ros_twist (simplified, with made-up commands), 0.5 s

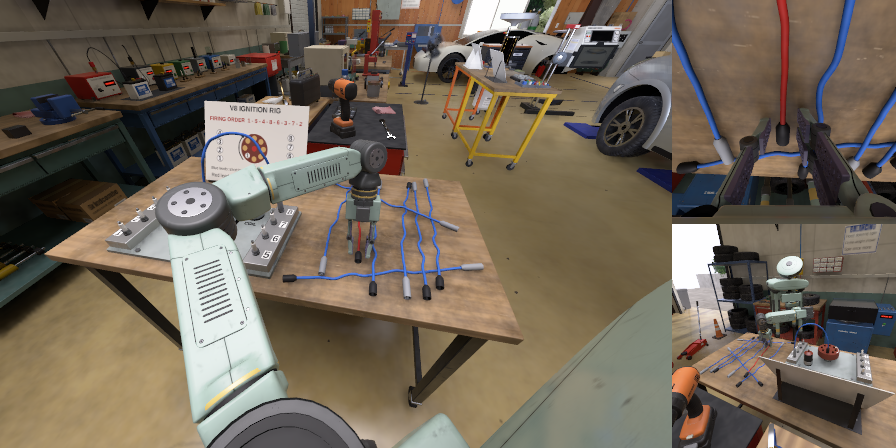R 576 -303 884, -23 16 -96, -57 -82 0, 33. Base. Head -29 41. Camera 230 -40 1351, 66 -36 -66, -48 -88 0

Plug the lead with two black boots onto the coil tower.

twist: {linear: {x: 0.000, y: 0.000, z: 0.000}, angular: {x: -0.01, y: -0.01, z: 0.00}}
gripper: {position: 0.000}
cmd_vel: {linear: {x: 0.000, y: 0.000}, angular: {z: 0.000}}
head: {pan: 0.00, tilt: 0.00}
